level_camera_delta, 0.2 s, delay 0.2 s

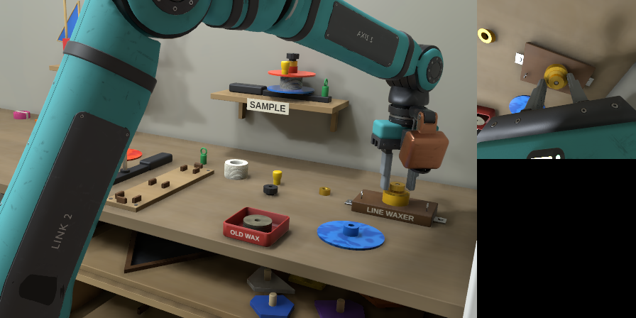R 321 310 945, 0 100 0, 100 0 8, 41. Camera 370, 1 28 96, 100 -4 0

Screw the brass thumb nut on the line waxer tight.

R500500500500391500500
